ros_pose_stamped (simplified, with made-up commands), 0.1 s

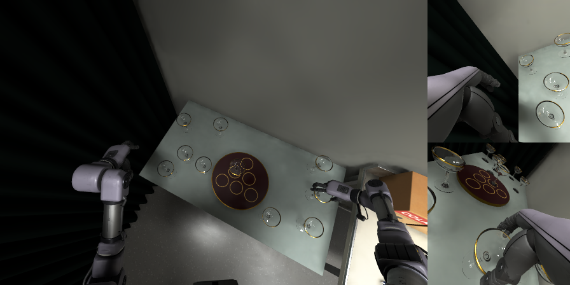R 256 -573 102, 0 0 -100, 61 80 0, 87, tips 15 -3 124, 26 102 125, 5 96 125, -11 40 66, -27 38 59. L 418 320 338, 0 0 -100, -100 0 0, 96, tips 15 12 123, 26 -105 124, 5 -106 125, -11 -40 66, -27 -37 60. Base. Head -3 69. Camera 216 -3 1011, 36 -2 -93, -5 -100 0
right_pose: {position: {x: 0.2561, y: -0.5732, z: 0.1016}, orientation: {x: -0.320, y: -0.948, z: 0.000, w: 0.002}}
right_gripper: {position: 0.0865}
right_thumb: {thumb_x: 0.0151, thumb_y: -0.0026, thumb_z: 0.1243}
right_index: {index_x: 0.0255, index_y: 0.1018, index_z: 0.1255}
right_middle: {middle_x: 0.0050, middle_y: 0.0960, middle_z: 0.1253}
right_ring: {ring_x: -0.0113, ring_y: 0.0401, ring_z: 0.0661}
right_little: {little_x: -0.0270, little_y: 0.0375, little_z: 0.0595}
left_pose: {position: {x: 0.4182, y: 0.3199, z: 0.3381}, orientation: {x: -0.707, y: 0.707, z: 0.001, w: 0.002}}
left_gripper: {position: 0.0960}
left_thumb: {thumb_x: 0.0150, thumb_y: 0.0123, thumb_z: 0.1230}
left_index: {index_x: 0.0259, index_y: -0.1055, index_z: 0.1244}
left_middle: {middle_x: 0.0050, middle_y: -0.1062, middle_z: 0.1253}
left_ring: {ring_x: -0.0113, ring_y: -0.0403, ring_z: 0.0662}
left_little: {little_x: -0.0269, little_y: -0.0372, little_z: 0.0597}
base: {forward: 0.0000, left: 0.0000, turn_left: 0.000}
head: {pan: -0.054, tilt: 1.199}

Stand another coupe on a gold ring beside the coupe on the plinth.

right_pose: {position: {x: 0.2561, y: -0.5732, z: 0.1018}, orientation: {x: -0.320, y: -0.947, z: 0.000, w: 0.002}}
right_gripper: {position: 0.0667}
right_thumb: {thumb_x: 0.0156, thumb_y: 0.0178, thumb_z: 0.1253}
right_index: {index_x: 0.0250, index_y: 0.0939, index_z: 0.1275}
right_middle: {middle_x: 0.0050, middle_y: 0.0914, middle_z: 0.1257}
right_ring: {ring_x: -0.0113, ring_y: 0.0401, ring_z: 0.0632}
right_little: {little_x: -0.0270, little_y: 0.0375, little_z: 0.0575}
left_thumb: {thumb_x: 0.0150, thumb_y: 0.0120, thumb_z: 0.1231}
left_ring: {ring_x: -0.0111, ring_y: -0.0400, ring_z: 0.0663}
left_little: {little_x: -0.0267, little_y: -0.0372, little_z: 0.0599}
head: {pan: -0.055, tilt: 1.199}
